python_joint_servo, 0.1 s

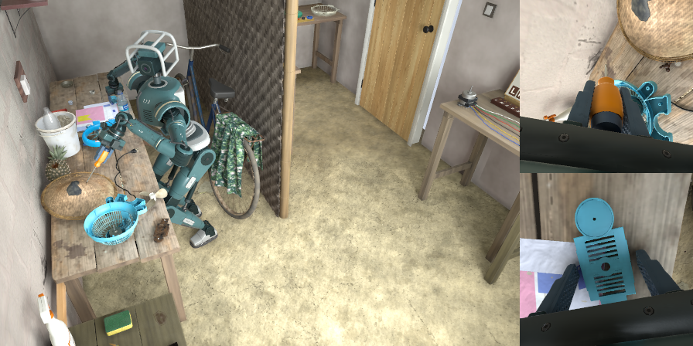R joints 68 113 -107 72 101 -47 -139, 114 -784 17, 4 -26 -97, -99 -11 -1, 74. L joints 76 76 -47 132 66 -92 149, 446 332 308, 71 12 -69, -68 -14 -72, 30. Torso joints 258. Base. Camera 605 1932 1349, -42 -67 -62, -84 53 -1
right.servo_j([1.188, 1.976, -1.861, 1.249, 1.770, -0.815, -2.420])
right.gripper.move(0.074)
left.servo_j([1.329, 1.334, -0.822, 2.298, 1.157, -1.600, 2.599])
left.gripper.move(0.030)
torso.move(0.258)
base.move(0.000, 0.000, 0.000)

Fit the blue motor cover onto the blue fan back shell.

right.servo_j([1.190, 1.970, -1.872, 1.245, 1.773, -0.807, -2.420])
left.servo_j([1.329, 1.333, -0.822, 2.298, 1.157, -1.601, 2.599])
left.gripper.move(0.000)
